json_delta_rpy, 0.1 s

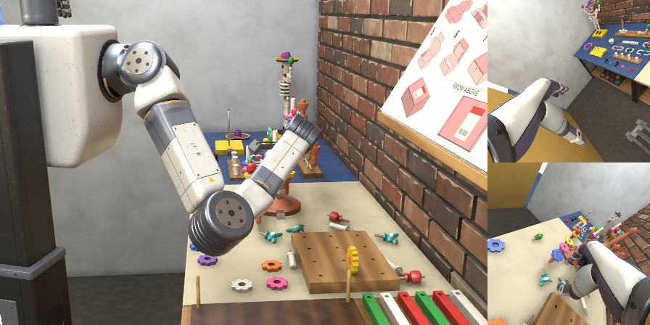R 341 -423 166, 21 8 -97, 81 54 22, 32, tips 15 14 125, 15 80 126, 7 44 74, -10 40 66, -22 39 59. L 548 299 588, 0 0 -100, -100 0 0, 96, tips 15 12 123, 21 -106 124, 4 -106 125, -13 -107 122, -28 -104 102. Base. Camera -920 -696 601, 93 26 -28, 27 -96 -1

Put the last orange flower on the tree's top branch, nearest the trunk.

{"right": {"position": {"x": -17.2, "y": 1.1, "z": -18.2}, "rotation": {"roll": 1.9, "pitch": 2.3, "yaw": -1.2}, "grip": 0.33}}
